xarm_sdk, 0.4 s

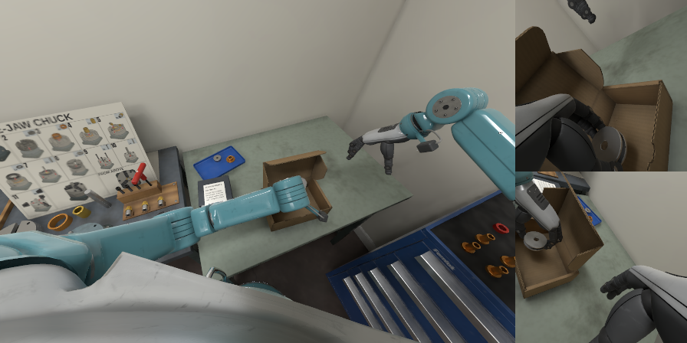R 542 -229 214, -12 -18 -98, 56 80 -22, 96, tips 15 -10 124, 21 104 125, 4 103 125. L 429 -34 89, -1 0 -100, -99 12 1, 42, tips 15 -17 124, 21 -75 125, 4 -73 125. Base. Head 14 52. Camera 122 18 616, 60 15 -79, 24 -97 0
right.set_servo_cartesian([542.1, -229.1, 214.1, -167.6, 0.0, 145.1])
right.set_gripper_position(850)
right.move_thumb(15.4, -10.2, 123.7)
right.move_index(21.2, 103.6, 125.0)
right.move_middle(3.8, 103.3, 125.4)
left.set_servo_cartesian([429.2, -34.0, 89.0, 179.5, 0.0, -97.1])
left.set_gripper_position(372)
left.move_thumb(15.0, -16.9, 124.0)
left.move_index(21.0, -74.5, 125.2)
left.move_middle(3.9, -73.1, 125.0)
base.move(0.0, 0.0, 0.0)
head.move(14.1, 52.0)

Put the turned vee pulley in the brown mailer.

right.set_servo_cartesian([542.2, -229.0, 214.2, -167.6, 0.0, 145.1])
right.set_gripper_position(849)
right.move_thumb(15.6, -10.3, 123.7)
right.move_index(21.1, 104.1, 124.7)
right.move_middle(3.8, 103.6, 125.4)
left.set_servo_cartesian([446.0, -36.2, 28.3, 179.7, -0.2, -95.3])
left.set_gripper_position(239)
left.move_thumb(16.4, -39.8, 119.0)
left.move_index(20.4, -57.1, 121.2)
left.move_middle(4.3, -64.7, 122.8)
base.move(0.0, -0.1, 0.0)
head.move(13.9, 52.0)
